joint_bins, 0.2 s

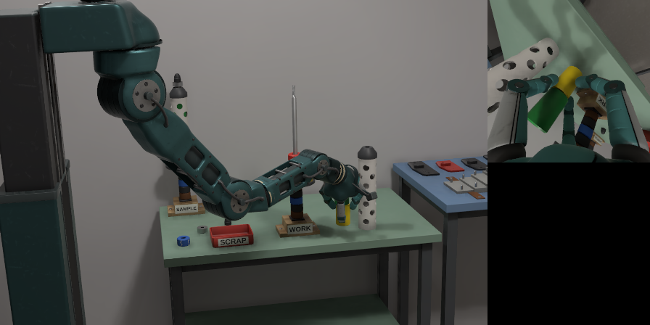R joints -32 34 68 2 -38 -149, 596 393 74, 18 54 -82, -95 -13 -29, 36, tips 0 -28 152, 19 11 149, -25 15 152. Torso joints 572. Base. Camera 130 -1428 721, 11 96 -26, 99 -12 -4

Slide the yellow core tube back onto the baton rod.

128 134 149 125 101 131 37 128 128 128 128 128 128 128 128 128 128 128 128 128
